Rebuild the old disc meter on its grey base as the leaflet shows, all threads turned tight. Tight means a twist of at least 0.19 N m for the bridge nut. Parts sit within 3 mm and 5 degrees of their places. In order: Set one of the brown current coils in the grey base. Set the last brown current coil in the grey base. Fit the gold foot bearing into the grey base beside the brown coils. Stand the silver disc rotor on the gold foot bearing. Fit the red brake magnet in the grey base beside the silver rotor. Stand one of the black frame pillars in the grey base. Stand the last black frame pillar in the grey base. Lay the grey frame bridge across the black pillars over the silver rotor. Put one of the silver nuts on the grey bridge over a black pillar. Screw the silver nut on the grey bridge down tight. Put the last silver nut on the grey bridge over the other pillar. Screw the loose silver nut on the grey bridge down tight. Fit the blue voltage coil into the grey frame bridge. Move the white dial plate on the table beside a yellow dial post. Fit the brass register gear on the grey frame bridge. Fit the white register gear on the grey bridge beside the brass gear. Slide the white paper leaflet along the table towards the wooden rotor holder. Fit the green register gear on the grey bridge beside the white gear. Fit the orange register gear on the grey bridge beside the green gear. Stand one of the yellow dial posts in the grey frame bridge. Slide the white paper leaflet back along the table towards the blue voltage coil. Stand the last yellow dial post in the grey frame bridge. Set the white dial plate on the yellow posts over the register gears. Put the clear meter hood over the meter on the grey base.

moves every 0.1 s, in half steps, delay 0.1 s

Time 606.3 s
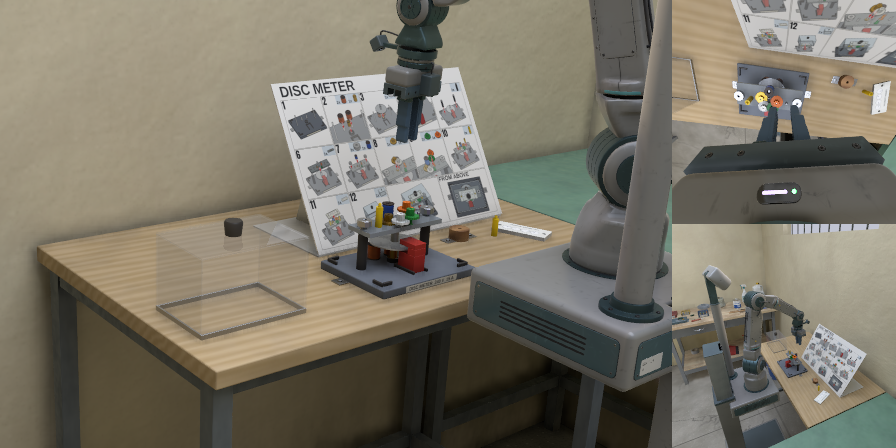C518 R538603687495600504561500579018e601503635

R555500597504508505500
R557500596505506503500e487504516
R558502598507506505500e483506517
R557502593507506505495
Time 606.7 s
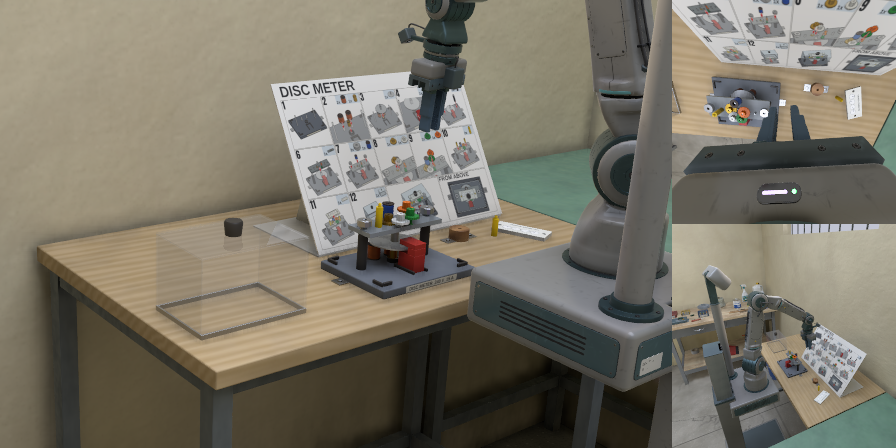C518 R550603707492599507565500576018e599504638

R563502591504508505500
R566500591504508505500
R567498590507506505500
R570498587507506505500
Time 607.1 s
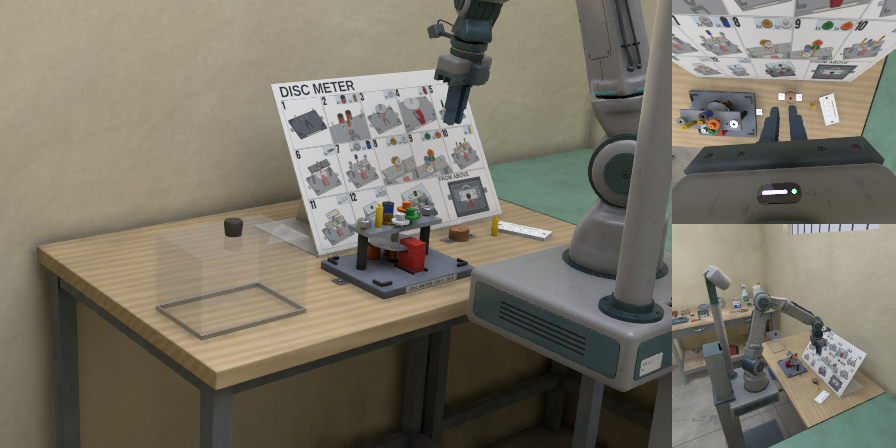C518 R563603725489599511569500573013e596506645

R572498586505506503500
R570500587505506503500
R563504591505506503500
R555510594504508505500e475530567
